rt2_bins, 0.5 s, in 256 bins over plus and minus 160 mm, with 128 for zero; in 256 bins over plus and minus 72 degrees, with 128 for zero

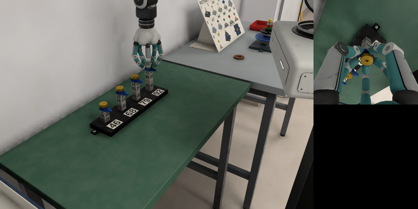R 574 -279 140, 0 0 -100, -80 60 0, 33, tips 0 -24 147, 24 -8 146, 15 20 146, -14 20 146, -23 -7 146. Base. Camera 295 741 599, 20 -83 -53, -97 -22 -2

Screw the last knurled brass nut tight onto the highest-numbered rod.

0 128 128 128 128 129 126 213 128 135 128 124 130 128 128 127 128 129 127 128 135 130 128 128 128 128
